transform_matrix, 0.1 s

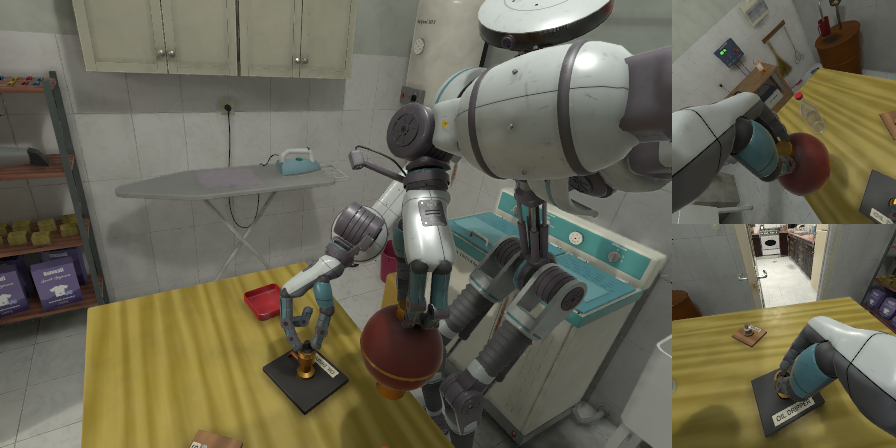R 617 180 98, 6 54 -84, 97 -24 -8, 5, tips 21 40 153, 24 76 155, 9 54 92. L 508 334 290, -1 1 -100, -17 -99 0, 27, tips 21 -33 153, 30 -81 155, 6 -80 155. Camera 778 709 639, -31 -83 -45, -95 31 9
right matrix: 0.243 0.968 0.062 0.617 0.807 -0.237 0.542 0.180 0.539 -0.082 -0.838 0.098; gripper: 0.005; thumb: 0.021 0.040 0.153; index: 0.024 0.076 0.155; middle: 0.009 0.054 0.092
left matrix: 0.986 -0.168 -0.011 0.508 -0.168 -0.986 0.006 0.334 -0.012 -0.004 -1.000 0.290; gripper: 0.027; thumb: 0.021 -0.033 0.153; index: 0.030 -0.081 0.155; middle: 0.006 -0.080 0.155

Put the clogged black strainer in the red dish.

right matrix: 0.244 0.968 0.062 0.616 0.806 -0.237 0.543 0.179 0.540 -0.082 -0.838 0.099; gripper: 0.006; thumb: 0.021 0.038 0.153; index: 0.024 0.077 0.155; middle: 0.009 0.055 0.092
left matrix: 0.986 -0.169 -0.011 0.508 -0.169 -0.986 0.006 0.334 -0.012 -0.004 -1.000 0.291; gripper: 0.012; thumb: 0.024 -0.071 0.139; index: 0.029 -0.054 0.144; middle: 0.007 -0.069 0.151
